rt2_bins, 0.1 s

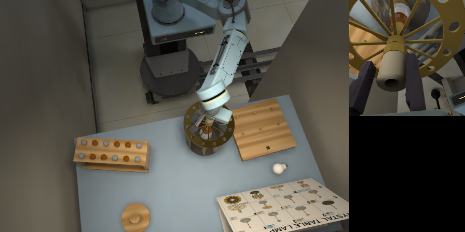R 684 22 1025, -1 -1 -100, -58 -82 1, 41. Base. Camera 996 -148 1947, -35 6 -94, 21 98 -2

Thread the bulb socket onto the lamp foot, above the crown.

0 128 128 128 128 128 128 111 128 128 128
